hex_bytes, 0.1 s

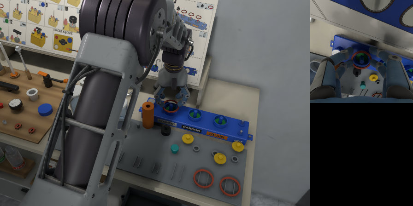R 68 673 672, 0 100 5, 100 0 3, 36, tips 18 -26 147, 18 26 147, -18 29 147, -18 -30 147. Camera 748, 1 72 70, 100 -2 0

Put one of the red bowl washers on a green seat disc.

800809800800800800ADF8007EE8008008157FE8008147FE8007F3800
